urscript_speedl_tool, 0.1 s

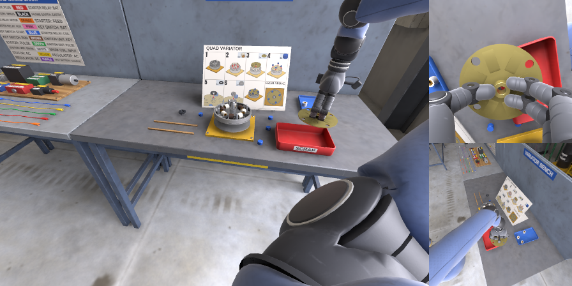R 405 391 650, -3 100 -1, -55 -2 -83, 15, tips 0 -19 157, 15 18 160, -15 17 160. Base. Head -43 39. Camera 483, 0 63 78, 100 0 0

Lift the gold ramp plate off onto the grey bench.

speedl(in_tool([0.250, -0.102, 0.062, 0.00, 0.00, 0.00]), a=5)
rq_move(254)
set_thumb([0.000, 0.000, 0.000])
set_index([0.000, 0.000, 0.000])
set_middle([0.000, 0.000, 0.000])
set_base([0.000, 0.000, 0.00])
set_head([0.00, 0.00])
